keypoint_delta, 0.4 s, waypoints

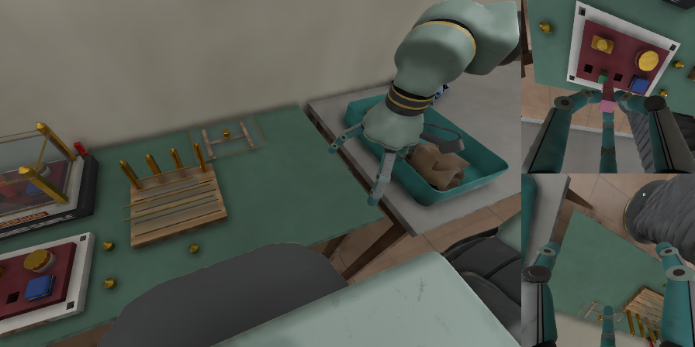R 224 360 302, 0 100 0, -94 0 -34, 142, tips 0 -82 147, 71 41 147, -71 41 147. L -603 450 85, 2 100 1, 43 -2 90, 19, tips 0 18 146, 15 -9 145, -15 -8 145. Base. Camera 635, 0 79 62, 100 0 0

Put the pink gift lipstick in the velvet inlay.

R501500500t500500500i500500500m500500500 L449547488492500485503499512t500490496i490508494m510507494 B500500501
